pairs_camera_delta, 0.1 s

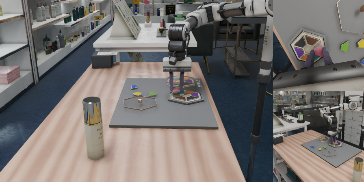R 163 -14 1251, 3 94 34, -100 0 9, 27. Base. Camera 479, -2 -94 -35

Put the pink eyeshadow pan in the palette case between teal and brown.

position x=+0 y=+1 z=+1 rotation rx=+0.0 ry=+0.1 rz=+0.1 grip=-3 | base forward=+0 left=+0 turn_left=+0.0
